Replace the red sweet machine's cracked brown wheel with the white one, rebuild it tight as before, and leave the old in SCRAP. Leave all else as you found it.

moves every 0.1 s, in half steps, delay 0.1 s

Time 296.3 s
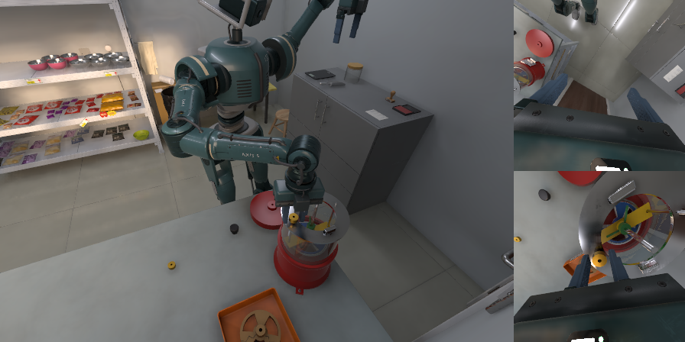C542 R524629347501600500598499520034e455583375 L580553495500600500569499572110e570526564

R500500500498396500500
R500500500500398500500
R500500500500398500500
R500500500500396500500e500492498
R500500500500396500500
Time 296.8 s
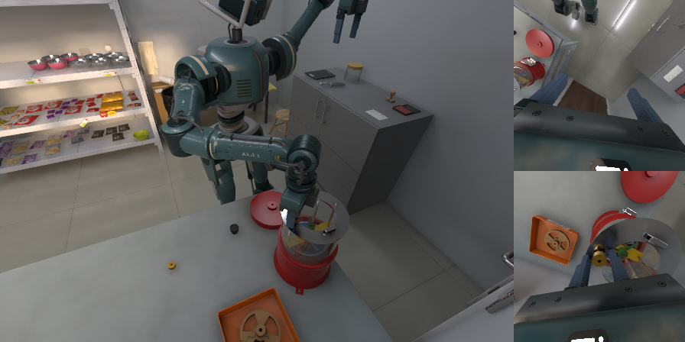C542 R524629347500600500538500593034e455582375 L580553495500600500569499572110e570526564

R500500500498396500500
R500500500498396500500
R500500500500398500500
R500500500500398502500
R500500500498396500500e500492498
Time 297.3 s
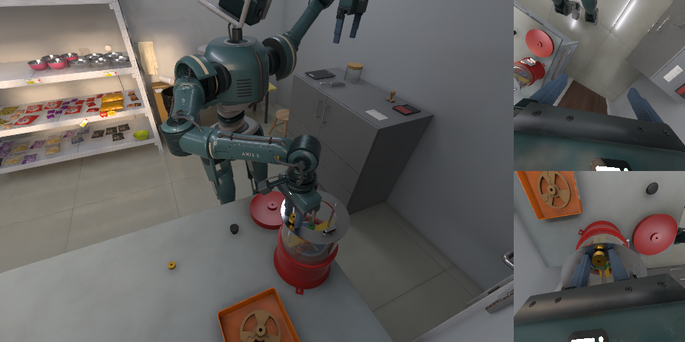C542 R524629347501600500444500583034e455582375 L580553495500600500569499572110e570526564

R500500500498396500500
R500500500498398500500
R500500500500396500500
R500500500500396500500
R500500500500398500500e500496498
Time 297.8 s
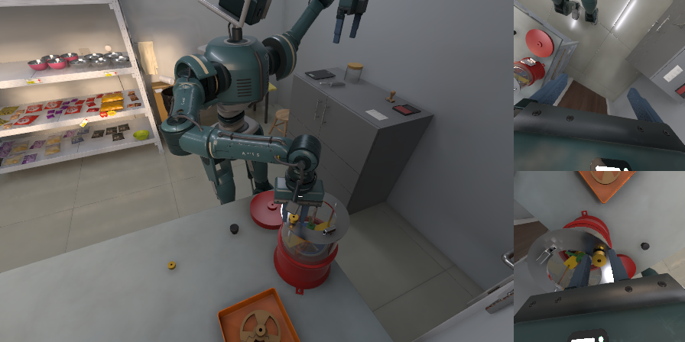C542 R524629347501600500400501500034e455581375 L580553495500600500569499572110e570526565

R500500500498396500500
R500500500498398500500
R500500500500416500500
R500500500500458500500
R500500500500488500500
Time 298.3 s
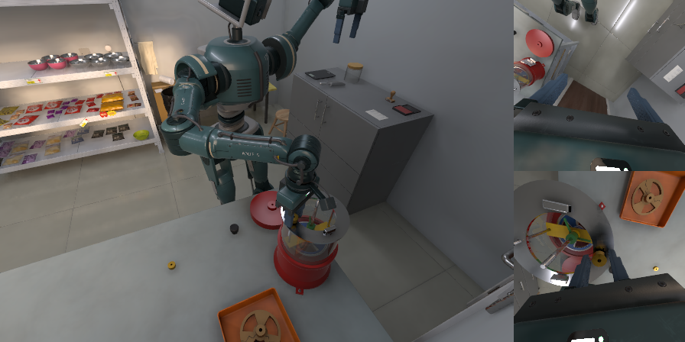C542 R524629347501600500435500424034e455581375 L580553495500600500569499572110e570526565

hold
R500500500500500500466
hold
hold
hold
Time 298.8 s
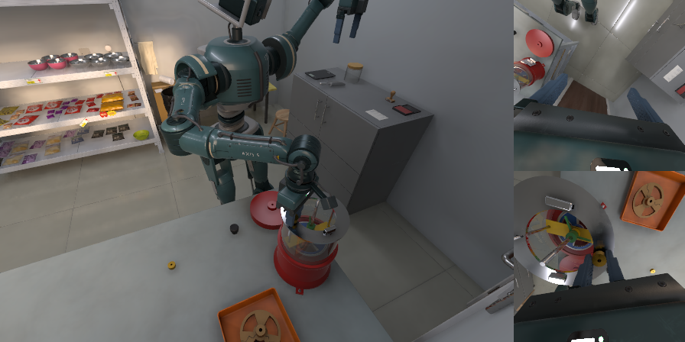C542 R524629347501600500437500423024e455581375 L580553495500600500569499572110e570526564

R500500500500520500500
R500500500500562500500e500496498
R500500500500592500500
R500500500500602500500
R500500500502604500500e502498498
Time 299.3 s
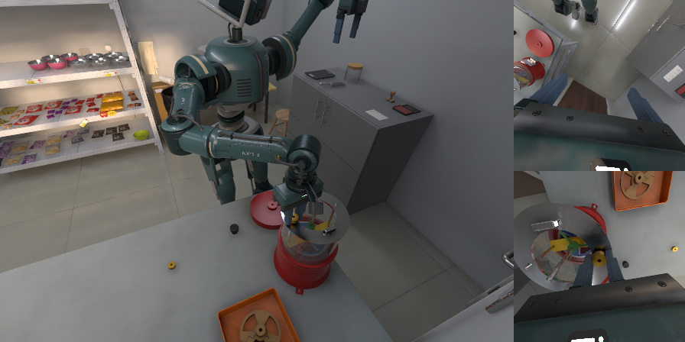C542 R524629347500600499407500463024e455581375 L580553495500600500569499572110e570526565

R500500500502604500500
R500500500500604500500
R500500500500604500500
R500500500502602498500e498498498
R500500500502602498500
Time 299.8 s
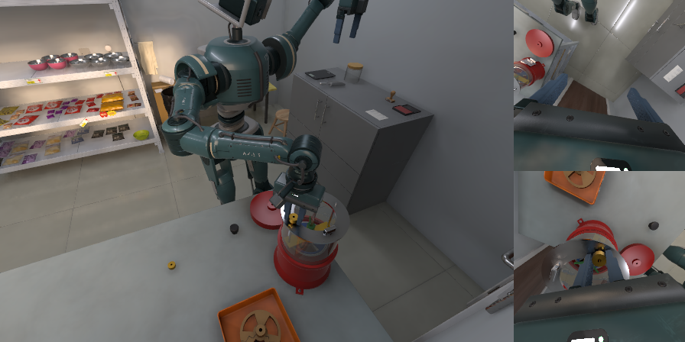C542 R524629347500600499418500557024e455581375 L580553495500600500569499572110e570526564

R500500500500602500500
R500500500500604500500
R500500500500604500500
R500500500500604498500e500496498
R500500500500604498500
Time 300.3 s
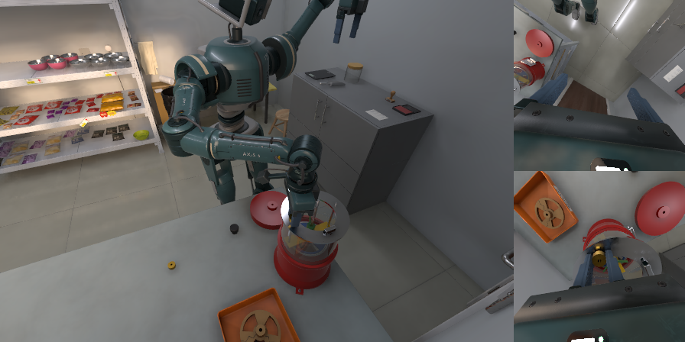C542 R524629347500600499501501600024e455582375 L580553495500600500569499572110e570526564

R498500500500602498500
R498500500502604500500
R500500500502604500500
R500500500502604500500e500496500
R500500500500604498500
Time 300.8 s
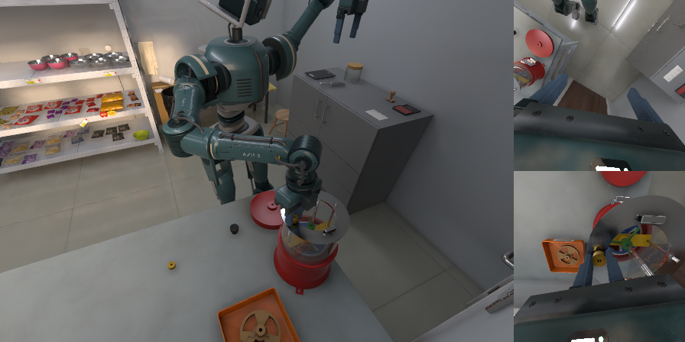C542 R524629347500600499584500555024e455582375 L580553495500600500569499572110e570526564

R500500500500604498500
R500500500502604498500
R500500500502602498500
R500500500502602498500e498496498
R500500500500604498500
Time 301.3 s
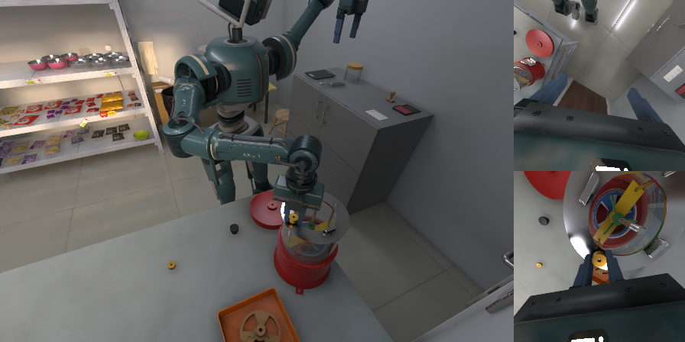C542 R524629347500600499592500461024e455583375 L580553495500600500569499572110e570526564

R500500500500604498500
R500500500500602498500
R500500500500604498500
R500500500500584498500
R500500500500542500500
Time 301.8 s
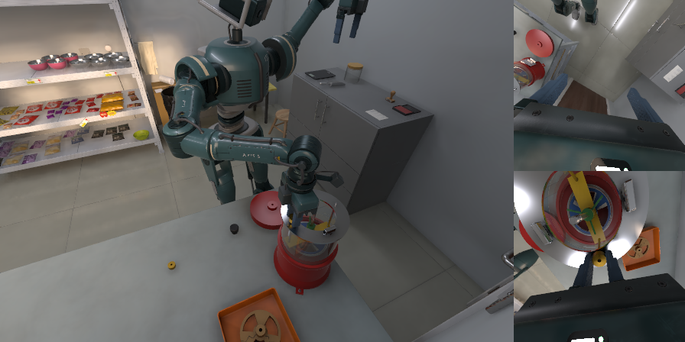C542 R524629347500600500520500402024e455583375 L580553495500600500569499572110e570526564

hold
hold
R500500500500500500510
hold
hold
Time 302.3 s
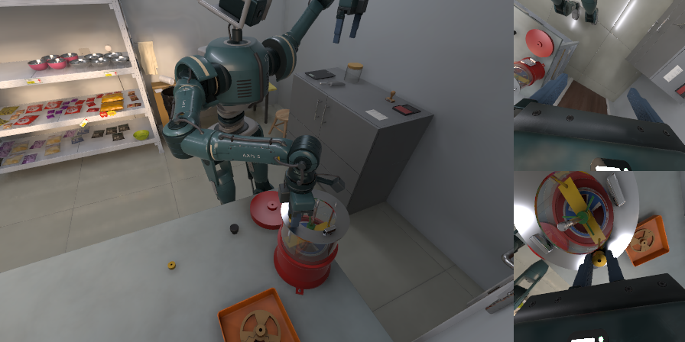C542 R524629347500600500509500400029e455583375 L580553495500600500569499572110e570526564

hold
R500500500500494500500
R500500500500460500500e496494501
R500500500500422500500
R500500500500402500500
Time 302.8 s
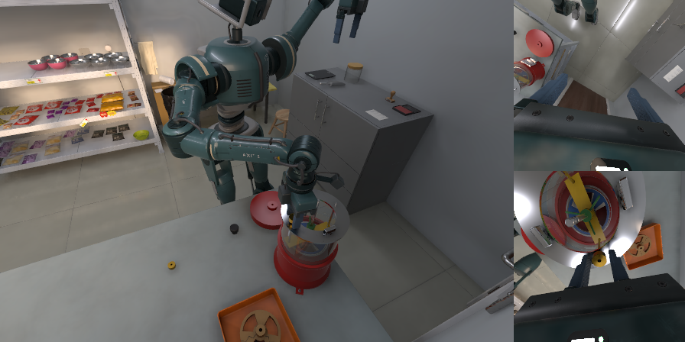C542 R524629347500600500530500405034e455583375 L580553495500600500569499572110e570526564

R500502500500398500500e496498501
R500500500498396500500
R500498500498396500500
R500500500500396500500
R500500500500398500500e500492498
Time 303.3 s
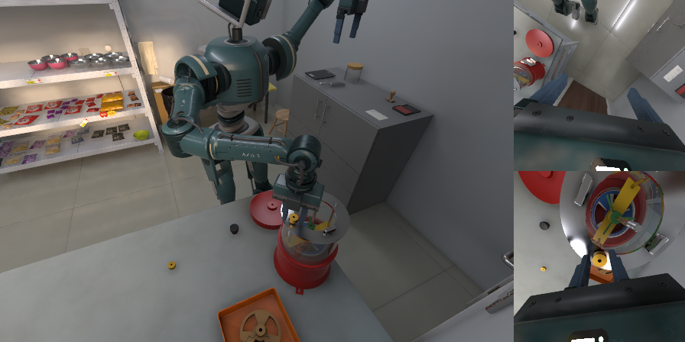C542 R524629347500600499596499472034e455583375 L580553495500600500569499572110e570526564

R500500500500398500500
R500498500498398500500
R500500500498396502500
R500500500500396502500
R502500500500396500500e500494500
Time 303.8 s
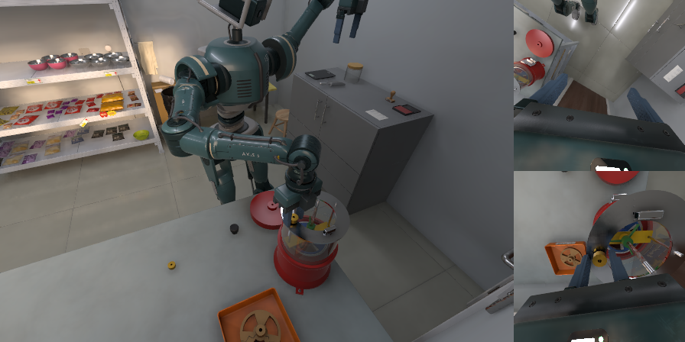C542 R524629347500600499577500564034e455582375 L580553495500600500569499572110e570526564

R500502500500398500500
R500500500500398500500
R500502500500396500500
R500500500498396500500
R500500500498398500500e500492498
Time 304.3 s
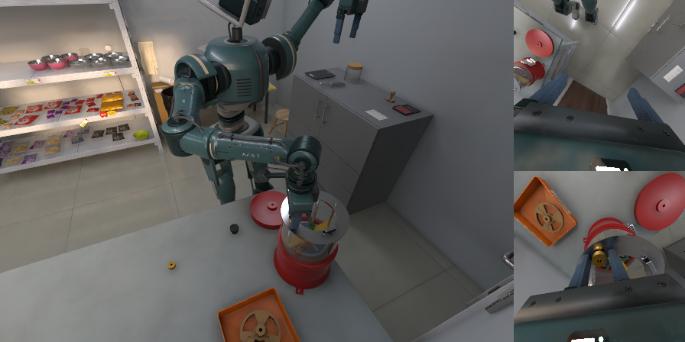C542 R524629347501600500490500600034e455582375 L580553495500600500569499572110e570525565

R500498500498396500500
R500498500500396500500
R500500500500396502500
R500502500498398502500
R500500500498396500500e498496498
